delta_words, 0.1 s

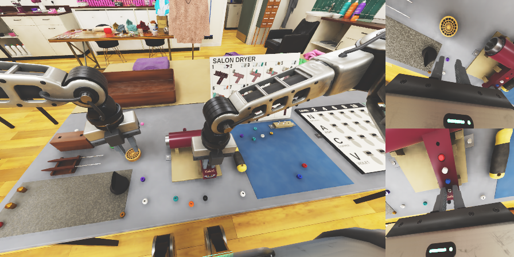R 52 384 200, -2 100 0, 99 2 14, 16. L -197 333 223, 0 100 0, 93 0 38, 27. Base. Head -8 47. Camera 455, 0 73 68, 100 0 0

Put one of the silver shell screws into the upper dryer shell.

R up 2 tipaway 0 open 1 L right 0 tipaway 0 B500500500
